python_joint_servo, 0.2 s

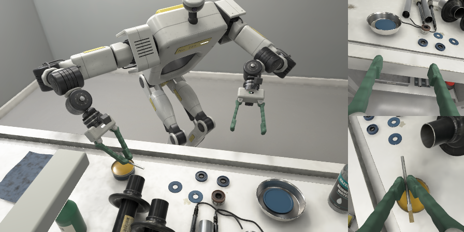R joints -26 82 83 110 -69 12 -99, 556 -572 911, 58 29 -76, 44 -90 0, 5. L joints 107 9 -57 98 -57 -44 -85, 704 -138 929, 59 -63 -50, -72 -69 1, 96. Torso joints 239. Camera 1191 -753 1572, -68 41 -61, 55 83 -5
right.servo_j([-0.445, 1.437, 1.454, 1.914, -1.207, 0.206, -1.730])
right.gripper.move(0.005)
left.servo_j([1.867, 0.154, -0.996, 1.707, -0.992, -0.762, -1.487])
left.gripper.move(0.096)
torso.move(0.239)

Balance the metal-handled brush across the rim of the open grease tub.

right.servo_j([-0.437, 1.413, 1.467, 1.915, -1.234, 0.191, -1.720])
right.gripper.move(0.004)
left.servo_j([1.867, 0.152, -0.996, 1.706, -0.994, -0.764, -1.486])
